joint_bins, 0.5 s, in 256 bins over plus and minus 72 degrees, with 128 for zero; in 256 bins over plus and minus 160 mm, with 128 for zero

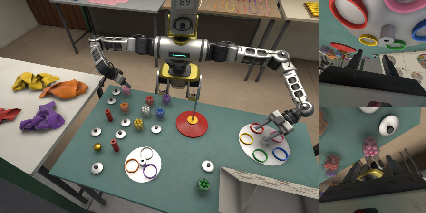R joints 121 96 -118 131 -62 105 -108, 200 -316 97, -42 27 -87, -53 -85 0, 76. L joints 106 88 -119 77 -34 71 -91, 420 453 74, 34 -69 -64, 90 44 0, 58. Torso joints 298. Base. Camera 967 53 832, -64 -13 -76, -18 98 -2

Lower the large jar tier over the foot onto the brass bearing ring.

128 128 128 128 128 128 128 176 124 129 128 121 131 123 128 134 128 128 128 128
